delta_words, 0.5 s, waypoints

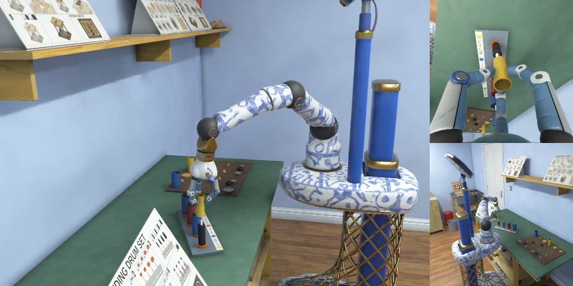R -65 582 1319, -14 99 6, -96 -15 23, 23, tips 0 -20 146, 17 10 146, -16 9 146. Base. Camera 772, -1 28 96, 100 3 0

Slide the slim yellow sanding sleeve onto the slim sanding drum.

R down 54 tipnear 1 tipright 2 close 15t500513494i484490492m515492492 B500500500
